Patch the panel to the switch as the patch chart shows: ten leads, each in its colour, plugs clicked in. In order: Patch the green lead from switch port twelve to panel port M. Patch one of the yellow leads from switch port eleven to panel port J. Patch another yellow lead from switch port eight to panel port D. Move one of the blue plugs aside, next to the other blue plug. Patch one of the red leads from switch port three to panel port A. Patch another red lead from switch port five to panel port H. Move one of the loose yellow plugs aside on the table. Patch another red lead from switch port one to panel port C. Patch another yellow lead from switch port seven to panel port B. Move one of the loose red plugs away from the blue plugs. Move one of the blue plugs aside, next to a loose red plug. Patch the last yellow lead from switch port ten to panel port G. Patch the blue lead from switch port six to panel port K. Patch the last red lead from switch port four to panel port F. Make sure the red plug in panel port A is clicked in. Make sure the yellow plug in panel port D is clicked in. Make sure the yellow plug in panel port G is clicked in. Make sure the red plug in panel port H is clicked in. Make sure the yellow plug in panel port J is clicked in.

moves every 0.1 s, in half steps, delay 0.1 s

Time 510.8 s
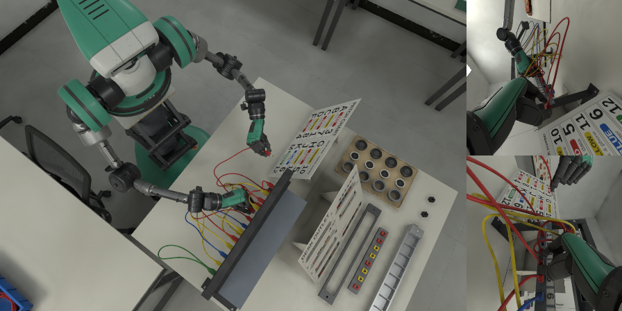C569 R517782304564565458570475567000t510535624i520556626m506545563r490543556l478542551e396779333 L533773357562558448564500577003t516467624i516442626m507455562r490457556l478458551e497783467

R500500500507506497500
R500500500509508495500t506516495i499484494
R500500500509508495500t506511497i499489496
R502498498509508497500i499489496
R505498497
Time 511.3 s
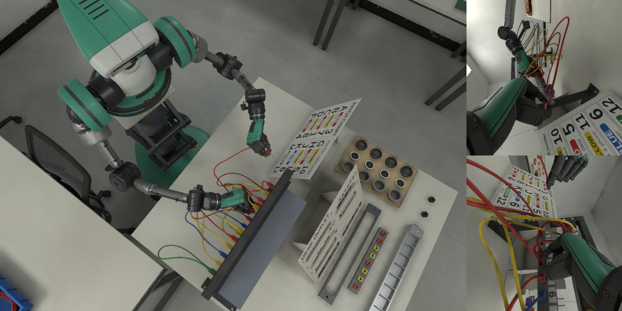C569 R517782304564565458572469562002t510534625i517557626m506545563r490543556l478542551e395780334 L534773357562558448564500577003t516467624i516442626m507455562r490457556l478458551e497783467

R507500497
R507500495500502500500t503514496i502487495
Rt503516496i502485495
Rt503518495i503483494 Lt500491498
Rt503520494i503482493
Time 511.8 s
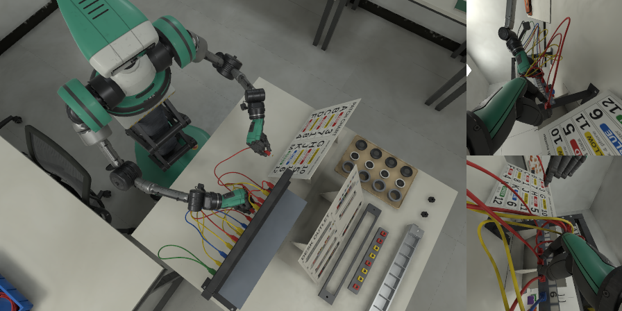C569 R518782304563566458573467559003t514533625i516556626m506545563r490543556l478542551e396780335 L533773357562558448564500577003t516467624i516442626m507455562r490457556l478458551e497783467

Rt503522493i504480492
Rt503523492i503478491
hold
hold
Rt503523492
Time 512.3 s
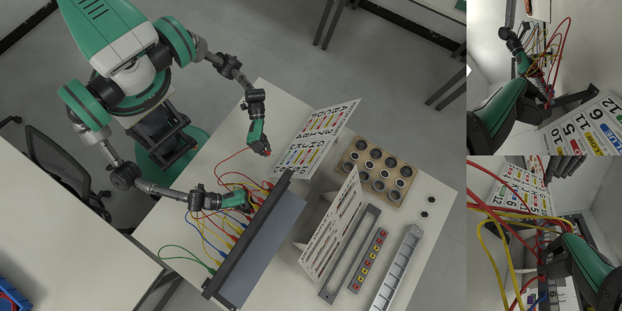C569 R518781303563565458574467559002t514533625i520556627m506545563r490543556l478542551e396780335 L533773357562558448564500577003t515467625i516442626m507455562r490457556l478458551e497783467

hold
hold
hold
hold
hold
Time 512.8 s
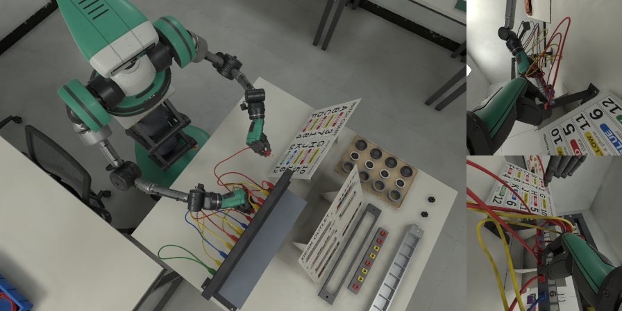C569 R518781303563565458574467559002t514534625i521556627m506545563r490543556l478542551e396780335 L533773357562558448564500577003t515467625i516442626m507455562r490457556l478458551e497783467

hold
hold
R505500497498498502500
R504500499495494503500
R502500500491492505500
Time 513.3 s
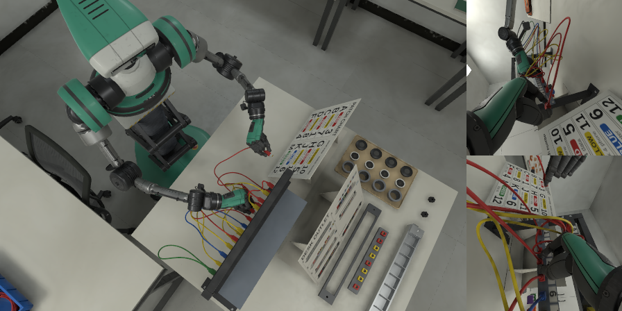C569 R518781303563565458573467560002t514534625i521556627m506545563r490543556l478542551e396780335 L533773357562558448564500577003t515467625i516442626m507455562r490457556l478458551e497783467

R502500500489490506500
R502500502491490507500
R502500502493492505500
hold
hold
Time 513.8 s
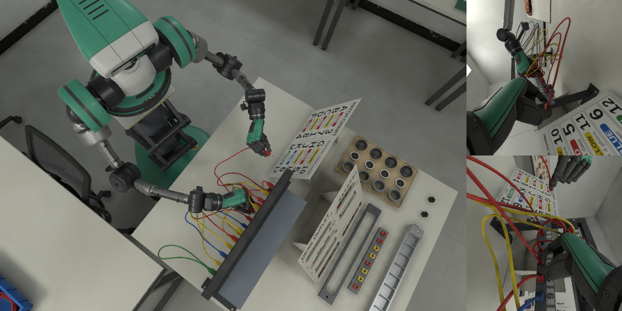C569 R518781303563565458570474567001t512534625i521555627m506545563r490543556l478542551e397778333 L533773357562558448564500577003t515467625i516442626m507455562r490457556l478458551e497783467

hold
hold
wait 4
R504500501500502500500
R506500499502504498500
R507500497504504499500
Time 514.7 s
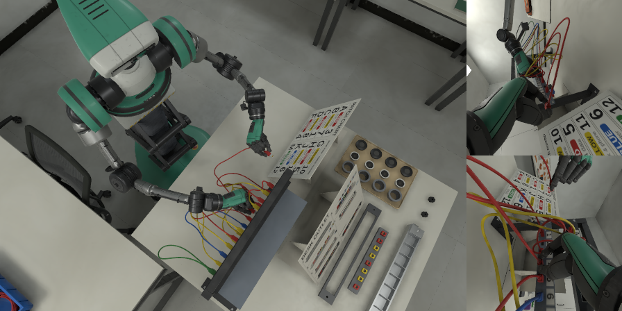C569 R518781303563565458570474566001t512534625i521555627m506545563r490543556l478542551e397778333 L533773357562558448564500577003t515467625i516442626m507455562r490457556l478458551e497783467

R507500497504504499500
R507500495
hold
hold
R507500497500502500500
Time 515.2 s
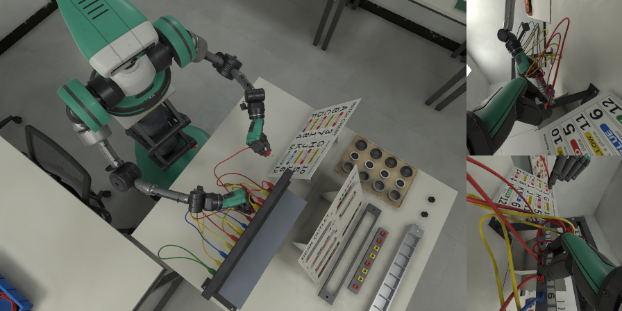C569 R518781303563565458571472564001t512534625i521555627m506545563r490543556l478542551e397778333 L533773357562558448564500577003t515467625i516442626m507455562r490457556l478458551e497783467

hold
hold
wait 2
R507500495
R509500493
R511500494502502500500
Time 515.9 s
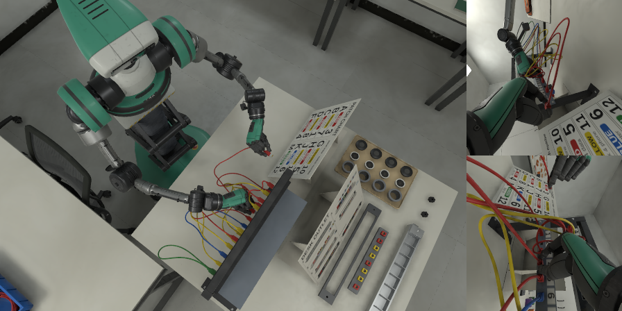C569 R518781303563565458571472564001t512534625i521555627m506545563r490543556l478542551e397779333 L533773357562558448564500577003t515467625i516442626m507455562r490457556l478458551e497783467

R511500492
R514500490502502498500
Re506490491
hold
hold
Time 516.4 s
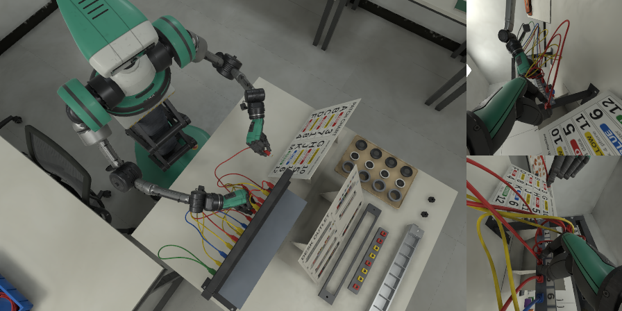C569 R519781303564564458571470563001t512534625i521555627m506545563r490543556l478542551e397778333 L533773357562558448564500577003t515467625i516442626m507455562r490457556l478458551e497783467

hold
hold
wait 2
Lt499491497
hold
hold
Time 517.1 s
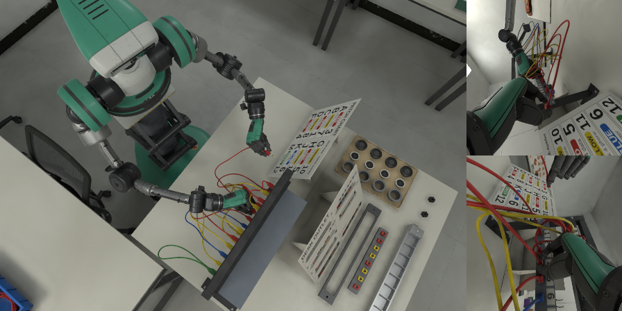C569 R519781303564564458571470563001t512534625i521555627m506545563r490543556l478542551e397778333 L533773357562558448564500577003t515466624i516442626m507455562r490457556l478458551e497783467

hold
hold
hold
R512504488
R517504483t506532486i501470484
R520504479t507539481i503464478 Lt502491497
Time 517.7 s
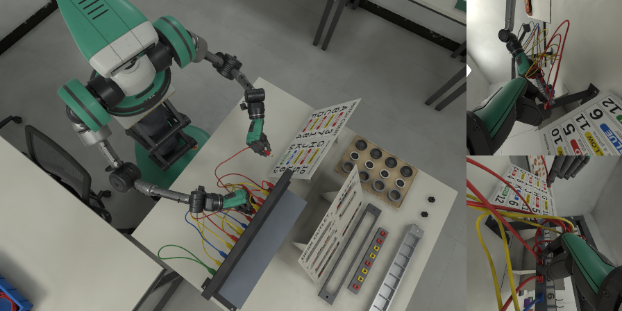C569 R519781303564564458571470563001t513534625i521555627m506545563r490543556l478542551e397778333 L533773357562558448564500577003t514466624i516442626m507455562r490457556l478458551e497783467

R522504477i503463478e516474488
R525504472i506463478e517470485
R528504468t508540480e519468485
hold
R523502473
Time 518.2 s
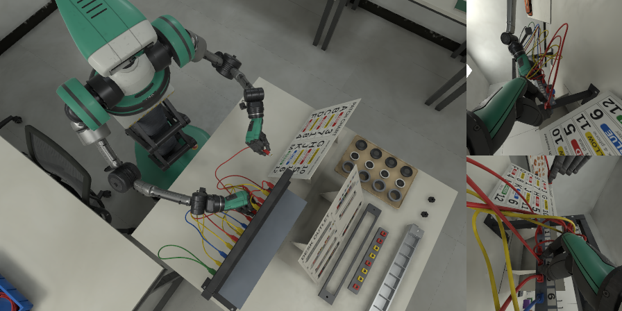C569 R521782302565563458570469564001t510534625i517554626m506545563r490543556l478542550e398775331 L532772358562558448564500577003t515466624i516442626m507455562r490457556l478458551e497783467

R507506495500500502500
hold
hold
hold
hold
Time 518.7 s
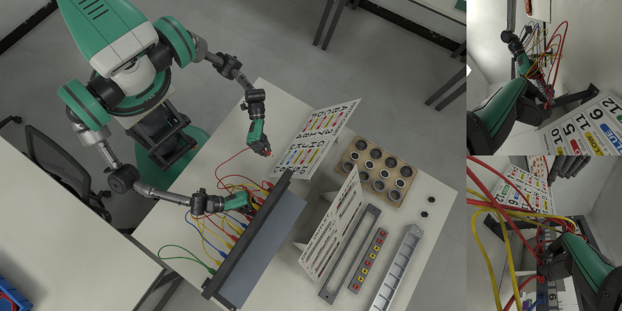C569 R520782302566563459570469565001t509533625i517554626m506545563r490543556l478542551e397776331 L533773357562558448564500577003t515466624i516442626m507455562r490457556l478458551e497783467

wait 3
Rt510539482i507464479
Rt509530487i505474486m500500502r500499502l500499501
Rt507511496i501494496m500499504r500498507l501499503
Rt506497499i499509499m500499509r500498506l501497506
Rt506496500i498511500m500499506l501498507
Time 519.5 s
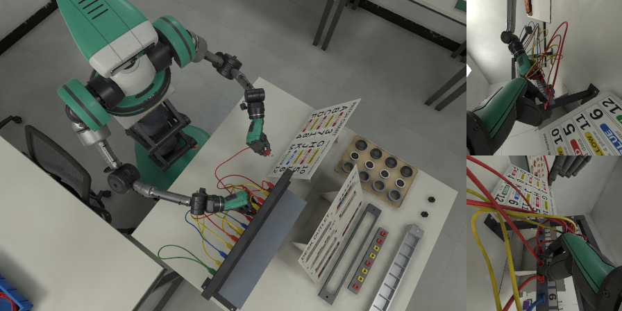C569 R520782302566563459570469564002t510533624i517555626m506545564r490542558l478541552e397776331 L533773357562558448564500577003t515466624i516442626m507455562r490457556l478458551e497783467

R509502495t506495500i498511500r500500503l500499506
Ri498509500m500500502r500500504l500500505
Rt502495501m500500502r500500505l500500504
Ri498508501m500500502r500500505
Rm500500502
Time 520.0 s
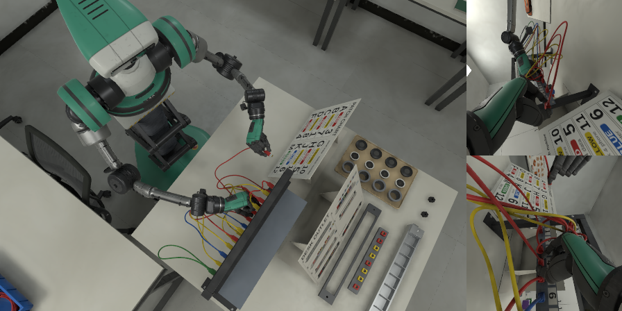C569 R521782301566562458570469564008t516531624i515563624m506544572r490541566l479539561e397776331 L533773357562558448564500577003t515466624i516442626m507455562r490457556l478458551e497783467

Rt500495501i498508502
hold
Rt499495501
R504502503i498508502l500500499
R495500505t498496500r500500499
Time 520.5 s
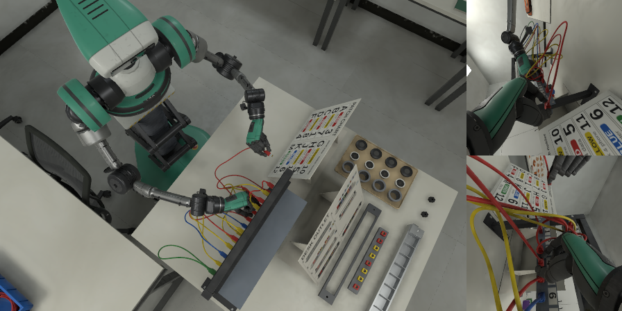C569 R521782301566563459570469564009t517529624i515563624m507544574r490541569l479539562e397776331 L533773357562558448564500577003t515466624i516442626m507455562r490457556l478458551e497783467

R486498512496500501500i498508502
R477492516488498500500t498497500r500500498l501501499
R473486518476494496500r500499498
R474482512468490495500t498499500i499502500l500500499
R474482500463490492500t500502500r500500499
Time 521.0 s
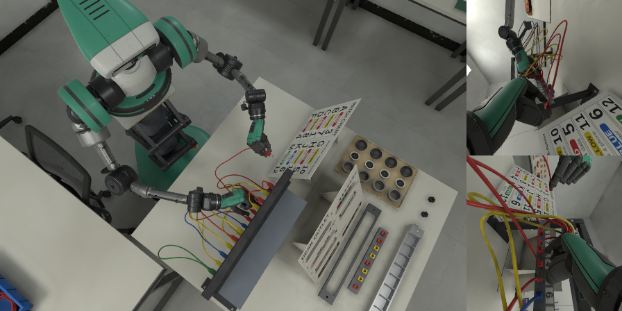C569 R517781303567559455569473567016t515526624i514570627m507544574r490540567l479539560e392778330 L534773357562559448564500577003t515466624i516442626m507455562r490457556l478458551e497783467

R472486485461490491500t500503500i500498499
R465492468461490491500i500497499 L498496498
R457492454464488494500i501496499 L497490493500498500500
R455484452472490497500i500496500 L493472483498496498500
R462468461483492505500i500497500 L487454469497494495500
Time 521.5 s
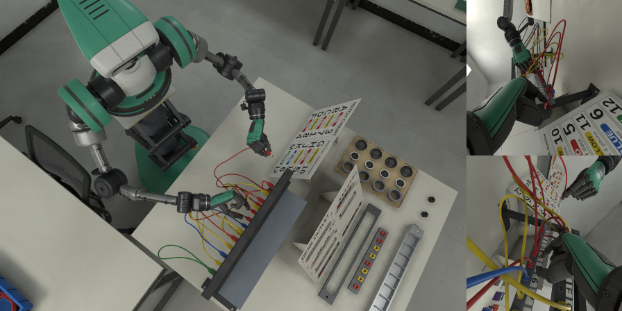C569 R509777298575538446561493579012t515528624i515568626m507544574r490540566l479539560e382778326 L533772357562558448564500577003t515466624i516442626m507455562r490457556l478458551e497783467

R474442475499494516500 L482436452495490493500
R480420487512498526500t500498500i500502500 L478428438495488493500
R483410491519500530500t500497500i500503500 L475436421495488495500t502492498
R483416491521500530500t500496500 L471452408496490497500t502491498i502510497
R478434484516500523500 L464474397498492498500t502489497i502512496e489484395
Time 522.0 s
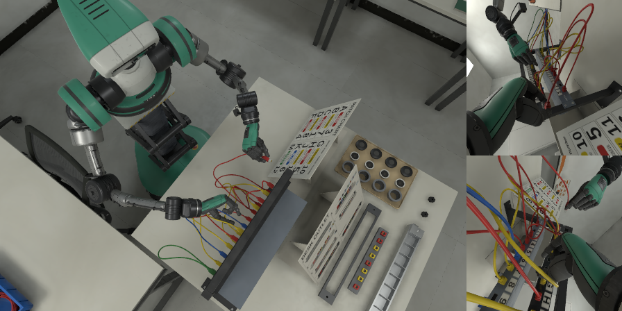C569 R502763292571548449558501582013t515527625i515567626m507544574r490540566l479539560e382767319 L529758344569554451558500582003t515466624i516442626m507455562r490457556l478458551e501779451

R472452473512500516500t499497500 L457488392500494500500t502487496i502514495e479484397
R460466457507500509500t497496500 L447500390t502485495i502515494e471484404
R452470445t496494500 L439500393500500502500t502483494i503517493e481470420
R445482440502498502500t498498500 L430504397501504504500t502481493i503519492e497454435
R440484433502496502500t500501500 L429506403503506505500i503518493e509440445
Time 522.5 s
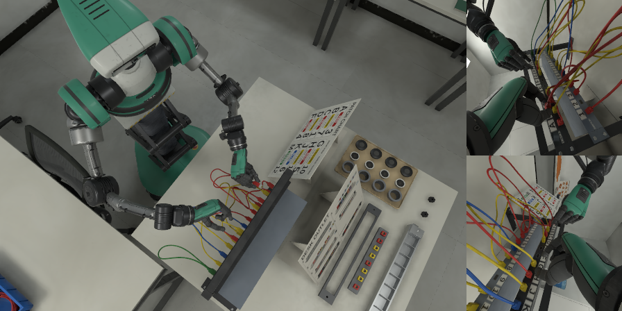C569 R494752285564562455557501582017t515524624i515568626m507544574r490540566l479539560e384757314 L518755317571554455554500584002t516466624i516443626m507455562r490457556l478458551e496774426

R438490433 L433512412503506507500e512434451
R438494433500496500500 L446516420503506509500t502482494e502444454
R439496439498496500500 L469518432501506508500e490464462
R442498444498496498500 L491520446499506508500
R446502448498496498500 L510518465497504506500
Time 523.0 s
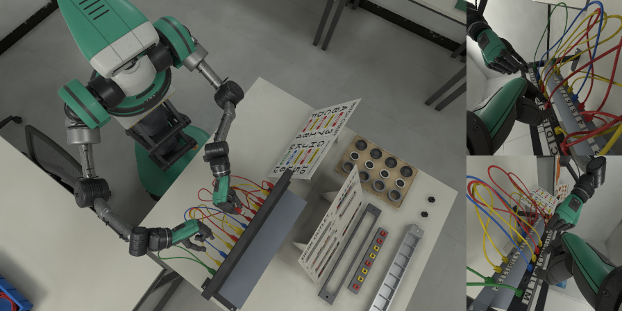C569 R479749269566562457554500584016t515525624i515568626m507544574r490540566l479539560e378754312 L504757296567559454557500582002t515466624i516443626m507455562r490457556l478458551e496760413

R449506453498496498500 L518512479497504506500
R454504458 L514506490t502485495i503516494
R459504465498498498500 Lt501490497i502511496
R472502475 Lt501492498i501509497
R480502485 Li501509497
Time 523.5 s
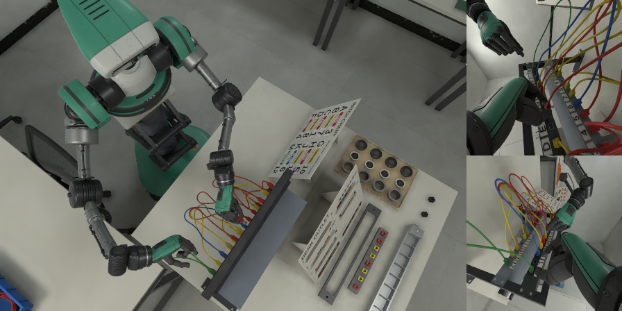C569 R466750257568560458552500585016t515525624i515568626m507544574r490540566l479539560e373753311 L506760290564560452559503581002t515466624i516443626m507455562r490457556l478458551e495758411

hold
R496500497
L500500500
L500500500
hold
hold
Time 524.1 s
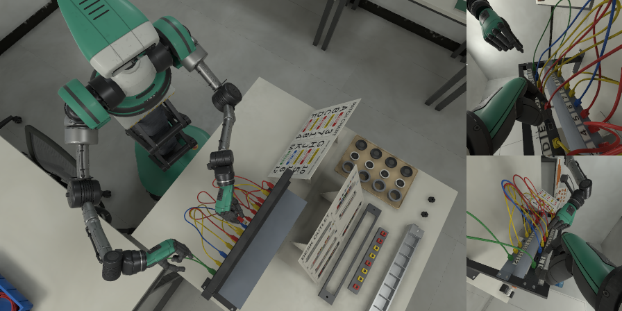C569 R464751255568560458552500586016t515525624i515568626m507544574r490540566l479539560e372752311 L506760290563560452559503581003t515467624i516443626m507455562r490457556l478458551e495759411

hold
hold
L500498502
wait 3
L502498500502500502500
L502498498503500505500
L507496497507498507500
L507496495509498508500
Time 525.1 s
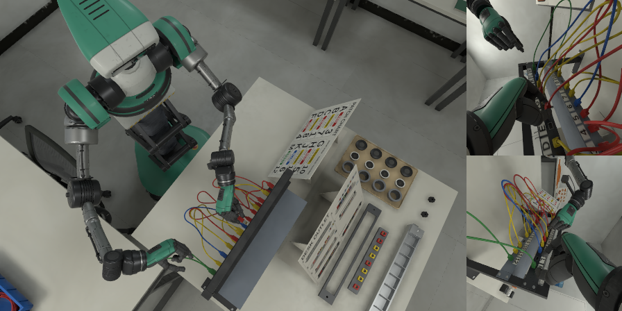C569 R464750255568560458552500586016t515525624i515568626m507544574r490540566l479539560e372752311 L506760290562562453559503581003t515467624i516443626m507455562r490457556l478458551e495758410

L509494495507500507500
L509496495505500505500
L509498495
L509498493
L507498495
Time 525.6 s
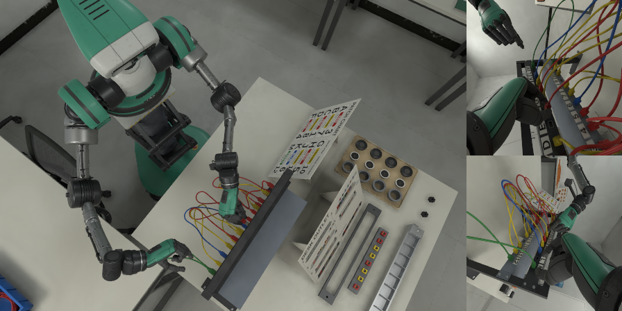C569 R464750255568560458552500586016t515525624i515568626m507544574r490540566l479539560e372752311 L508760289560567456558501582003t515467624i516442626m507455562r490457556l478458551e494754407

L507498497
Lt501489497i502510497
R502500500 Lt501487496i502512496
Lt501485495i503514495
Lt501484495i503516494
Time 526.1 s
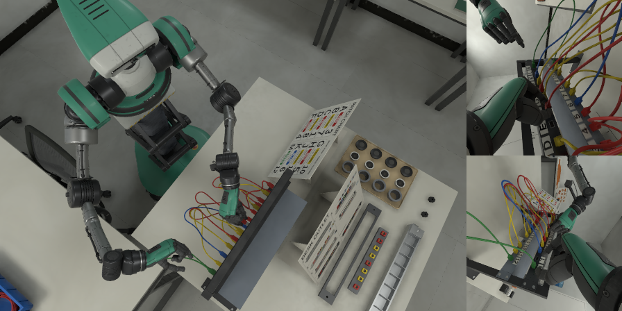C569 R464750255569560458552500586016t515525624i515568626m507544574r490540566l479539560e372752311 L509759289560567456558502581002t516466624i516442626m507455562r490457556l478458551e494753407

Lt501483494i503518493
Lt501482493i502519492
hold
hold
L504502499
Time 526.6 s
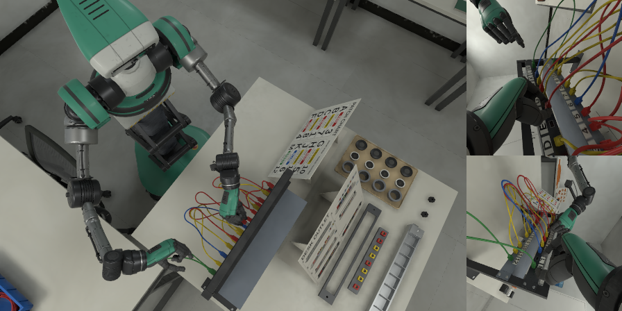C569 R464750255569560458552500586016t515525624i515568626m507544574r490540566l479539560e372752311 L509759289560567456558502581002t516466624i517443626m507455562r490457556l478458551e494753407

L511502498t503473489i505527487m500500501r500500501
L517504497t504467484i506534481
L521504495t504466484
L523504494t504466483r500499499
L527504494i507535480
